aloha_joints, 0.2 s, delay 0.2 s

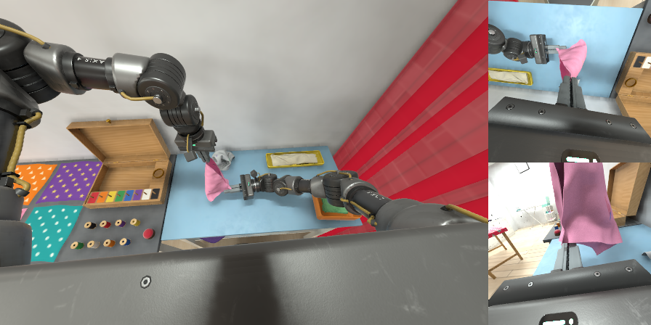R joints 41 16 -101 58 9 49 44, 429 50 133, -8 100 -3, 100 8 0, 2. L joints 101 19 -104 115 -70 4 -5, 454 100 364, 0 -10 -100, 18 98 -10, 2. Torso joints 914. Base. Head -5 57. Camera 120 -6 836, 54 -5 -84, -9 -100 0
[1.761, 0.336, -1.818, 2.007, -1.229, 0.078, -0.086, 0.02, 0.711, 0.284, -1.767, 1.012, 0.164, 0.864, 0.775, 0.02, 0.914, 0.000, 0.000, 0.000, -0.086, 0.995]

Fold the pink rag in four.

[1.761, 0.335, -1.818, 2.007, -1.229, 0.078, -0.085, 0.04, 0.711, 0.284, -1.767, 1.012, 0.164, 0.864, 0.774, 0.00, 0.914, 0.000, 0.000, 0.000, -0.083, 0.996]
